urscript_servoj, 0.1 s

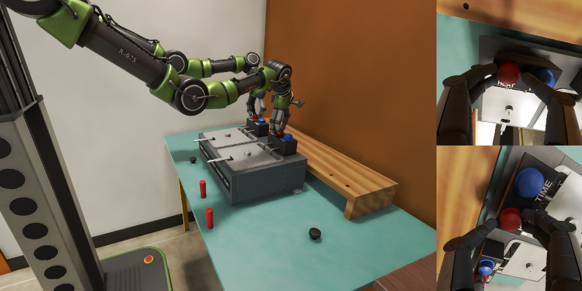R joints -11 44 57 12 -65 160, 759 -70 978, -3 -2 -100, -87 -49 3, 38, tips 0 -28 145, 12 27 147, -12 27 147. L joints -3 53 40 37 -87 99, 758 127 980, 0 4 -100, 10 -99 -4, 38, tips 0 28 145, 12 -27 147, -12 -27 147. Torso joints 679. Base. Camera 230 -802 1321, 30 85 -43, 94 -35 -3
servoj([-0.1918, 0.7655, 1.0022, 0.2133, -1.1326, 2.7892]) # right
rq_move(178) # right
set_thumb([0.000, -0.028, 0.145]) # right
set_index([0.012, 0.027, 0.147]) # right
set_middle([-0.012, 0.027, 0.147]) # right
servoj([-0.0483, 0.9320, 0.6943, 0.6511, -1.5204, 1.7219]) # left
rq_move(178) # left
set_thumb([0.000, 0.028, 0.145]) # left
set_index([0.012, -0.027, 0.147]) # left
set_middle([-0.012, -0.027, 0.147]) # left
set_torso([0.679])
set_base([0.000, 0.000, 0.0000])

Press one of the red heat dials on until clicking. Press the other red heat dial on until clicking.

servoj([-0.1909, 0.7660, 1.0043, 0.2137, -1.1351, 2.7888]) # right
rq_move(177) # right
servoj([-0.0492, 0.9310, 0.6982, 0.6509, -1.5223, 1.7242]) # left
rq_move(177) # left
set_thumb([0.000, 0.028, 0.146]) # left
set_index([0.012, -0.028, 0.147]) # left
set_base([0.000, 0.000, -0.0002])
